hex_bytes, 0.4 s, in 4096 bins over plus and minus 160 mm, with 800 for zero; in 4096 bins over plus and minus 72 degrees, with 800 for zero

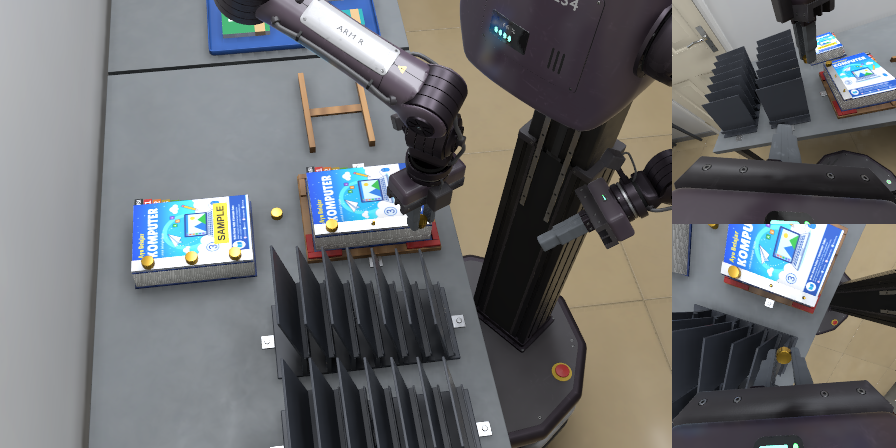R 139 1060 765, 0 100 0, 86 0 51, 20. L 336 1064 724, -83 51 -22, -3 36 93, 0. Base. Camera 1252, 0 82 58, 100 0 0

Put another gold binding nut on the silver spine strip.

8038067FE8027FD800FEF8018047FC800800800FFF57E76E712
